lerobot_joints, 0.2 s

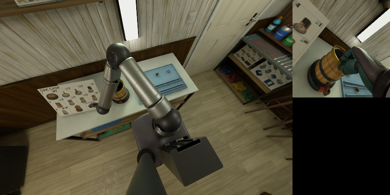R joints -23 63 37 109 -115 85 147, 464 267 196, 37 -19 -91, 89 -20 41, 0, tips 14 41 124, 20 56 126, 4 52 125, -13 51 122, -27 50 109. Torso joints 874. Base. Camera -1 134 918, 41 -15 -90, -35 -94 0
{"j1.pos": -23.3, "j2.pos": 63.3, "j3.pos": 37.2, "j4.pos": 109.4, "j5.pos": -115.4, "j6.pos": 84.9, "j7.pos": 146.7, "grip.pos": 0, "thumb_x.pos": 14.5, "thumb_y.pos": 40.5, "thumb_z.pos": 123.9, "index_x.pos": 20.1, "index_y.pos": 55.8, "index_z.pos": 125.6, "middle_x.pos": 4.0, "middle_y.pos": 52.0, "middle_z.pos": 125.0, "ring_x.pos": -13.3, "ring_y.pos": 51.3, "ring_z.pos": 121.9, "little_x.pos": -27.1, "little_y.pos": 49.8, "little_z.pos": 108.7, "t1.pos": 874.2, "forward.pos": 0.0, "left.pos": 0.0, "turn_left.pos": 0.0}

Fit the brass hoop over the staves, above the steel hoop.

{"j1.pos": -23.4, "j2.pos": 63.7, "j3.pos": 37.0, "j4.pos": 109.3, "j5.pos": -115.6, "j6.pos": 84.8, "j7.pos": 146.9, "grip.pos": 0, "thumb_x.pos": 13.5, "thumb_y.pos": 44.5, "thumb_z.pos": 122.9, "index_x.pos": 20.1, "index_y.pos": 51.8, "index_z.pos": 124.6, "middle_x.pos": 4.1, "middle_y.pos": 50.8, "middle_z.pos": 125.2, "ring_x.pos": -12.8, "ring_y.pos": 49.3, "ring_z.pos": 121.4, "little_x.pos": -27.2, "little_y.pos": 50.2, "little_z.pos": 109.2, "t1.pos": 874.0, "forward.pos": 0.0, "left.pos": 0.0, "turn_left.pos": 0.0}
